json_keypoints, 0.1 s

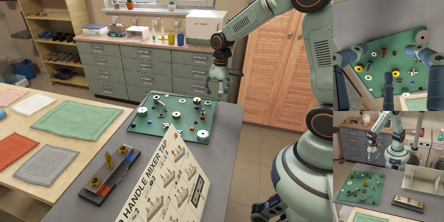R 377 -204 195, 0 1 -100, 67 75 0, 68, tips 0 -47 146, 34 20 146, -34 20 146. Base. Camera 262 685 738, 32 -75 -59, -93 -36 -5
{"arm": {"points": [377.6, -204.6, 315.1, 347.7, -236.7, 195.1, 406.3, -170.9, 195.2], "thumb": [0.0, -47.3, 146.2], "index": [34.2, 19.8, 145.7], "middle": [-34.2, 19.7, 145.7]}, "base": [0.0, 0.0, 0.000]}

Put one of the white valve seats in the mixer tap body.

{"arm": {"points": [378.8, -222.0, 266.1, 337.1, -248.4, 145.9, 421.4, -195.1, 146.4], "thumb": [0.0, -47.7, 146.5], "index": [41.6, 23.7, 146.8], "middle": [-41.7, 23.7, 146.8]}, "base": [-0.1, -0.1, 0.000]}
